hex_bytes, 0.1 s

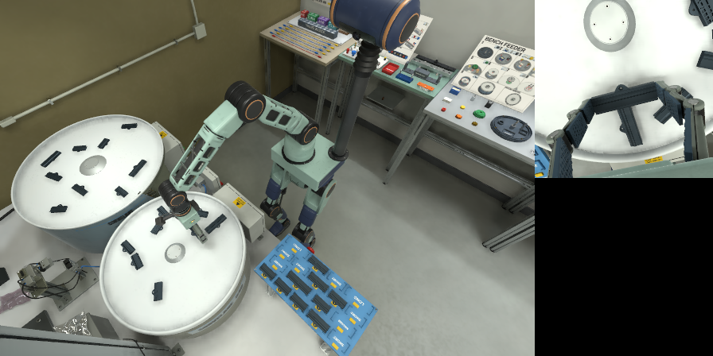R -309 954 418, -1 100 0, -69 0 72, 99. Base. Camera 1011, -2 82 57, 100 3 0

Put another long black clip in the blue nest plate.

71F6F37E07F77FE7F3525800800800
